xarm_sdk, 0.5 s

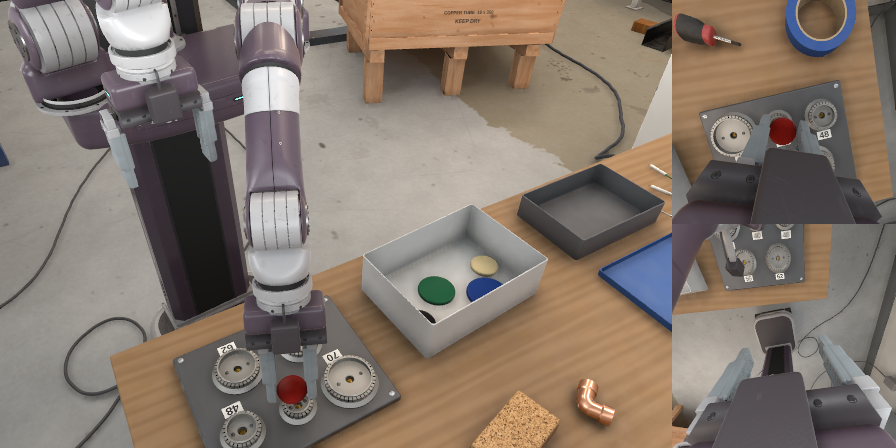R 388 -144 285, 0 0 -100, 0 -100 0, 94. L 630 -121 70, 31 -16 -94, -47 -88 -1, 39. Camera 973 -281 659, -63 42 -65, 56 83 0
right.set_servo_cartesian([388.2, -144.2, 285.5, -180.0, 0.1, 0.0])
right.set_gripper_position(850)
left.set_servo_cartesian([630.0, -120.9, 70.2, -179.6, -20.4, -28.2])
left.set_gripper_position(352)

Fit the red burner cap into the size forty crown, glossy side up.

right.set_servo_cartesian([388.2, -144.1, 285.5, -180.0, 0.1, 0.0])
left.set_servo_cartesian([632.7, -115.5, 53.0, -179.6, -20.4, -28.2])
left.set_gripper_position(263)
